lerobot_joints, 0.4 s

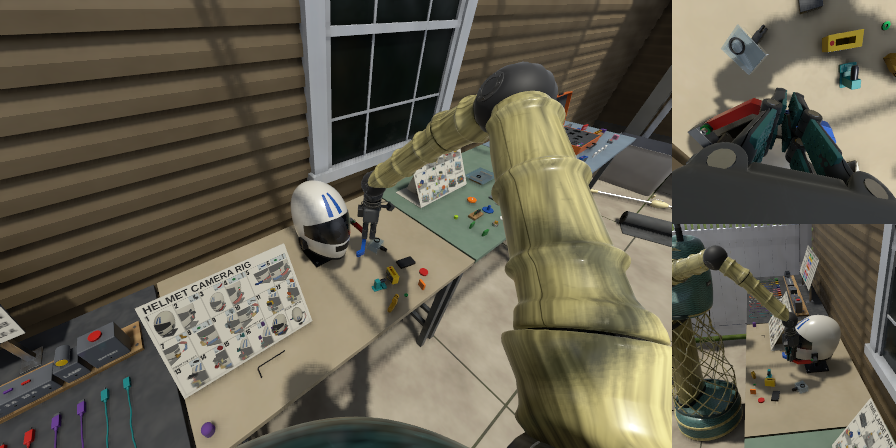R joints 117 25 17 83 -42 -41 -49, 845 -343 984, 1 0 -100, -93 37 -1, 7. Torso joints 825. Base. Head -15 40. Camera 132 -23 1684, 74 -19 -64, -26 -97 0
{"j1.pos": 116.6, "j2.pos": 24.7, "j3.pos": 17.1, "j4.pos": 83.3, "j5.pos": -42.2, "j6.pos": -41.0, "j7.pos": -48.9, "grip.pos": 6, "t1.pos": 825.4, "forward.pos": 0.0, "left.pos": 0.0, "turn_left.pos": 0.0, "pan.pos": -14.8, "tilt.pos": 40.1}

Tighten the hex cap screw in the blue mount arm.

{"j1.pos": 118.9, "j2.pos": 16.6, "j3.pos": 7.1, "j4.pos": 84.8, "j5.pos": -25.0, "j6.pos": -35.6, "j7.pos": -5.1, "grip.pos": 0, "t1.pos": 826.1, "forward.pos": 0.0, "left.pos": 0.0, "turn_left.pos": 0.0, "pan.pos": -14.7, "tilt.pos": 40.1}
